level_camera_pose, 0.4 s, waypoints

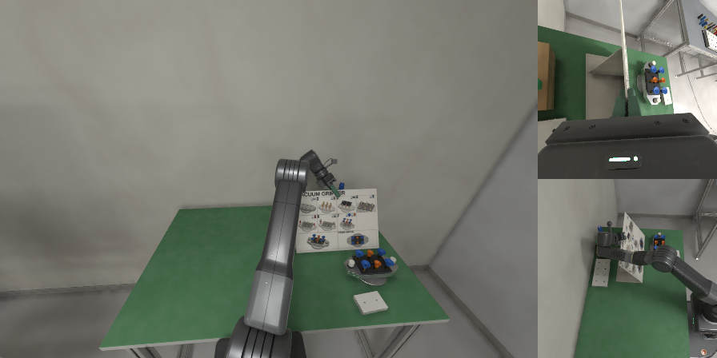R 341 508 742, 59 71 -37, 6 -50 -86, 3. Base. Camera 1601, 0 49 87, 100 0 0
R585627436559571463506450414003 B500500500

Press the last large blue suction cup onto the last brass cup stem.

R585627436559571463506450414035
